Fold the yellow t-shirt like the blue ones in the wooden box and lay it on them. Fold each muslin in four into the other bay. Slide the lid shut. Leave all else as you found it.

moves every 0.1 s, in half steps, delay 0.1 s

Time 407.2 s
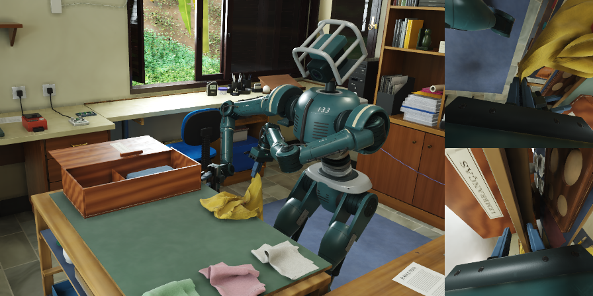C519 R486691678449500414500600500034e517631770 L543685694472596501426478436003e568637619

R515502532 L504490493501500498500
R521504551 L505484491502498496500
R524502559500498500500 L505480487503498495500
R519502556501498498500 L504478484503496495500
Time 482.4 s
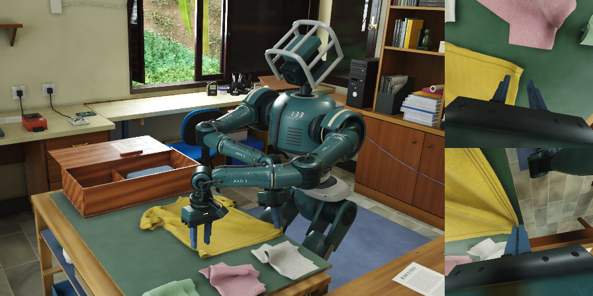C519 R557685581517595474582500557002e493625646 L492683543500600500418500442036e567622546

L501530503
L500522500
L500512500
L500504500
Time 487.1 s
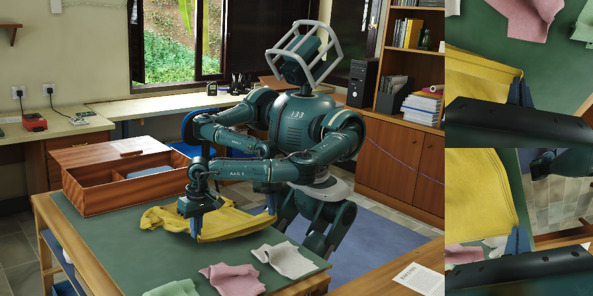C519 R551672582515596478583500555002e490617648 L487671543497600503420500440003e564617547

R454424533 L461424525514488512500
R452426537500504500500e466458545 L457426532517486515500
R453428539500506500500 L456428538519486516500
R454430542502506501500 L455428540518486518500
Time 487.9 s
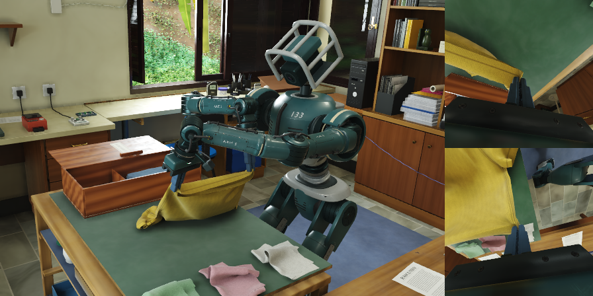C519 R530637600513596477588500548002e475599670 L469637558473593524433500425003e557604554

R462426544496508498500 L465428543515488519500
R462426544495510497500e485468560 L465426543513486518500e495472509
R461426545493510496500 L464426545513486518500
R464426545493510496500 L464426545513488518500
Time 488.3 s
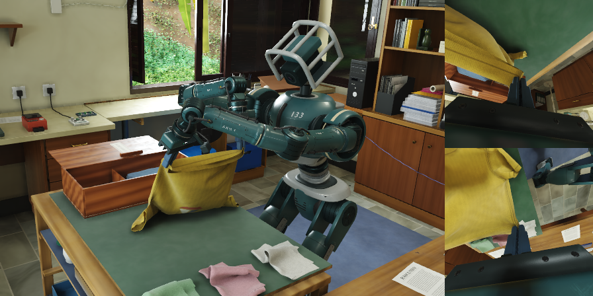C519 R522623608512595473590500543002e473595679 L463623566460586530440500420003e556600556

R464428545493510496500 L464428545512488520500
R461428545491510495500 L464426545512486522500
R462428548489512495500 L465426547512486522500
R464428549491512495500 L465428547512486522500
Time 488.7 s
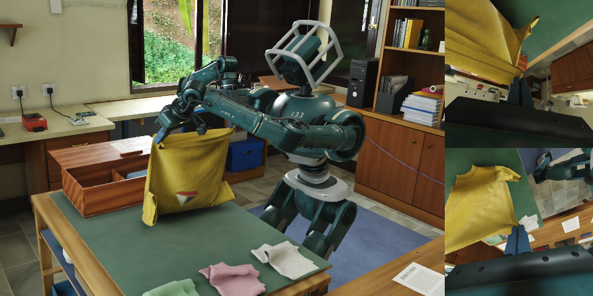C519 R513605619513593465594500535002e471590696 L454605577443575533449499414003e554595560

R465426547490512497500 L464428549512486522500
R465420547488512496500e507478553 L465422547511486523500e493472519
R465416547488512496500e511474550 L466414550511486523500
R464412549488512496500 L466412550510484525500
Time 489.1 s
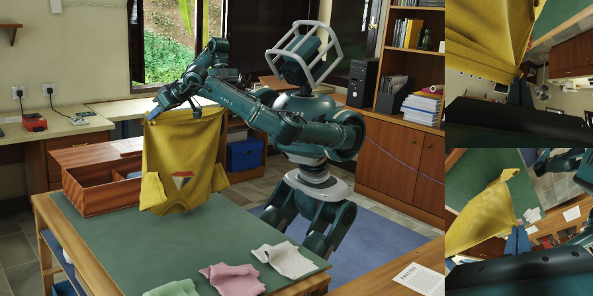C519 R507591628512590457596500528002e472587704 L447591587430564533457500410003e552591563

R464414549486514497500 L466414550510484525500
R463426551486514497500 L463424551510484525500
R462440553486514497500 L462440553508484524500
R460464554487512498500 L462464553506486523500
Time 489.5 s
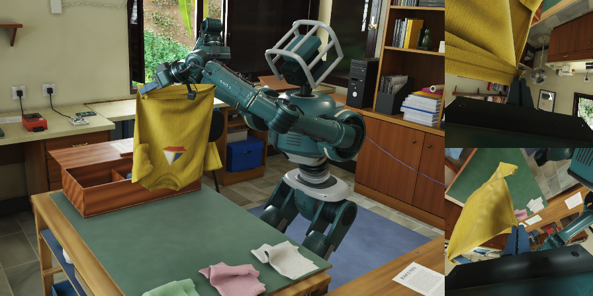C519 R498572640509584446599500517002e475583716 L439572599415546527469500405003e549584572

R461484550489510499500 L463484551504488522500
R468496542492508498500 L467494544504492518500
R477498533494506499500 L476498535503496513500e490498520
R488500519 L488500519502498505500
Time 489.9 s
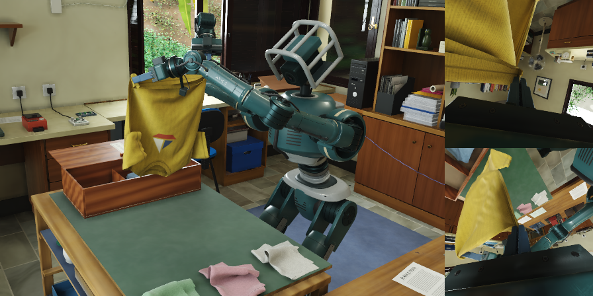C519 R491568650507580440599500511002e475586723 L432568609408533522476499403003e547584576

hold
hold
hold
hold
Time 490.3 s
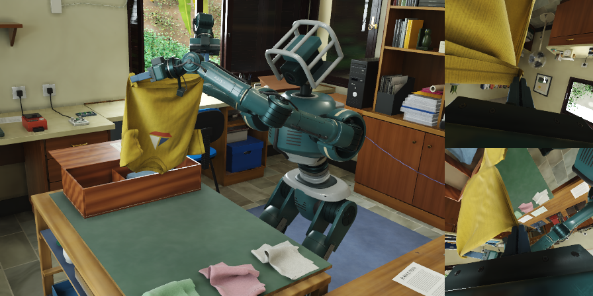C519 R489568652506579439600500510002e476587725 L431568611407531522477500403003e546584578

hold
R500500500
hold
hold
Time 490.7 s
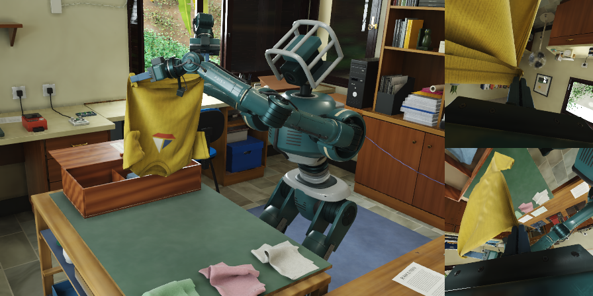C519 R489568652506579439600500510002e476587725 L431568611408531522477500403003e546584578

R500500500500502500500
hold
hold
hold
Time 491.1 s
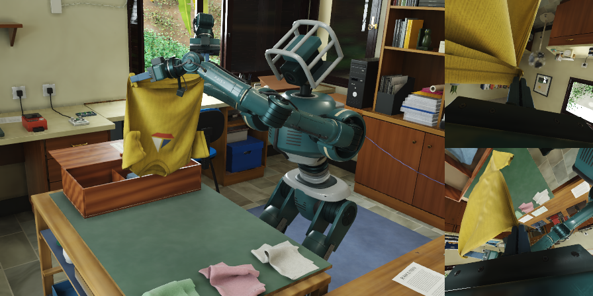C519 R489568652505579439600500509002e476587725 L431568611408531522477500403003e546584578

hold
hold
hold
hold
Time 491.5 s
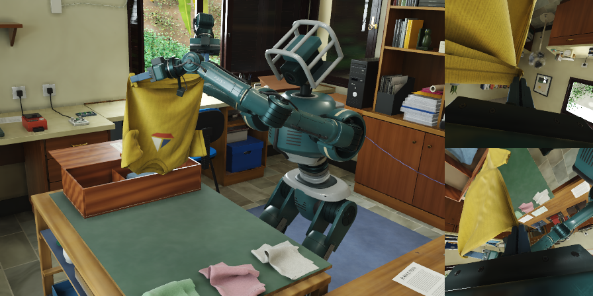C519 R489568652505579439600500509002e476587725 L431568611408531522477500403003e546584578

hold
hold
hold
hold
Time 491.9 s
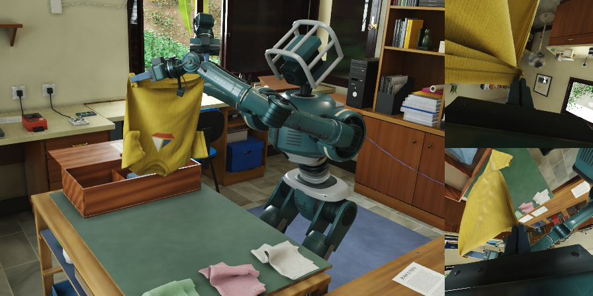C519 R489568652505579439600500509002e476587725 L431568611408531522477500403003e546584578

hold
hold
hold
hold
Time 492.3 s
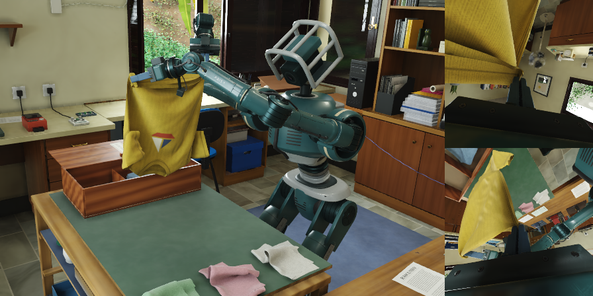C519 R489568652505579439600500509002e476587725 L431568611408531522477500403003e546584578

hold
hold
hold
hold
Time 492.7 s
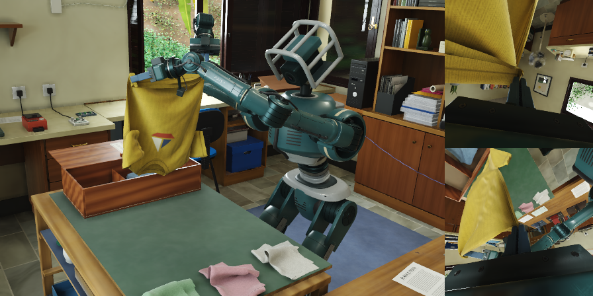C519 R489568652505579439600500509002e476587725 L431568611408531522477500403003e546584578

hold
hold
hold
hold
hold
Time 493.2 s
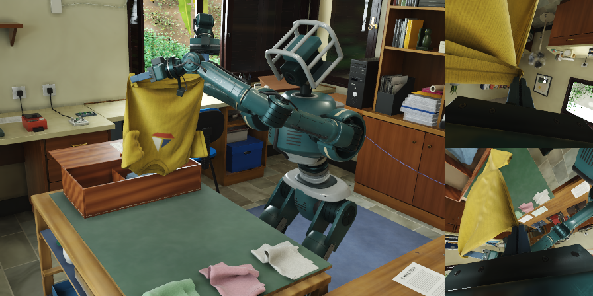C519 R489568652505579439600500509002e476587725 L431568611408531522477500403003e546584578

hold
hold
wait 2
R502514501502500501500 L499514497499498497500
R504530500 L501530494500500496500
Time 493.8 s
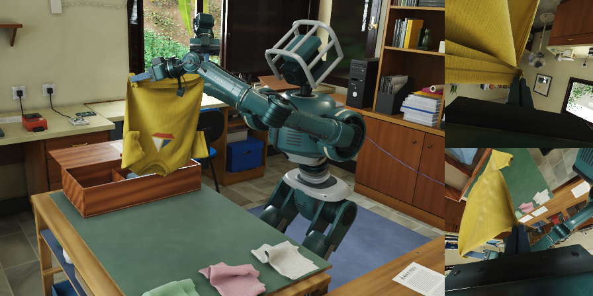C519 R489568652505579439600500509002e476587725 L431568611408531522477500403003e546584578

R506546496504498500500 L504546488499502493500
R511556492507496499500e499522515 L506556483497502487500
R519560480509496500500e497516505 L514562476496502485500
R523562471511494501500e493514492 L521564468496504482500
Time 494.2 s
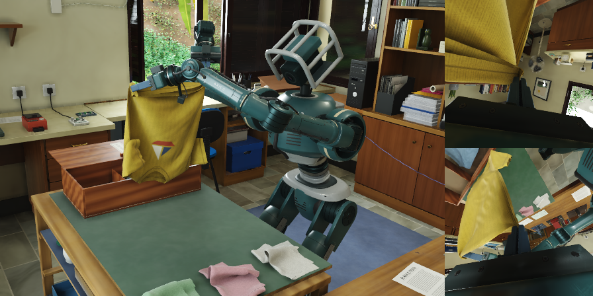C519 R491579650506581442599500511002e475592728 L432579608410538522476500403003e547588572

R530560459513490502500e488508474 L529560456496508482500
R533558452513490502500 L533558452496510480500
R538556447511490501500 L537556449495512479500
R540554446511490501500 L538554447494512481500
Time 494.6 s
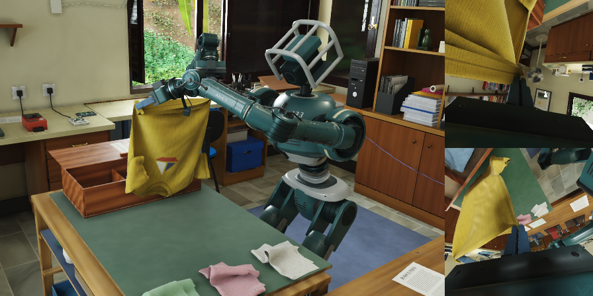C519 R498592641508586450598500517002e472593721 L438592599418551526470500404003e551594564

R537554449510490503500 L535554448494512481500
R534556450508490502500 L534556450492510480500
R532556454508490502500 L532556454491508482500
R534556455508490502500 L532556454491508482500e518510478
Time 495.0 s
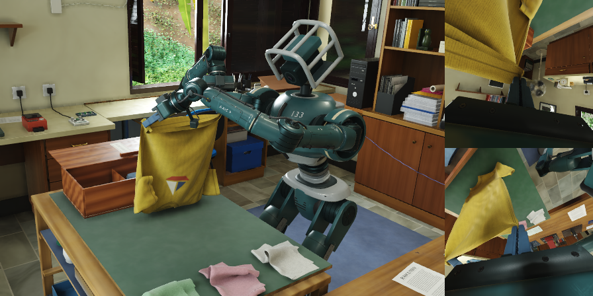C519 R506604630511590457597500525002e470595709 L446604588428563529463500407003e554598558

R535554453508490502500 L533556452491508482500
R535554453508492502500e498504447 L533554452491508482500
R533554452505492503500 L533556452489510481500
R532554454505490503500 L533554452488510483500
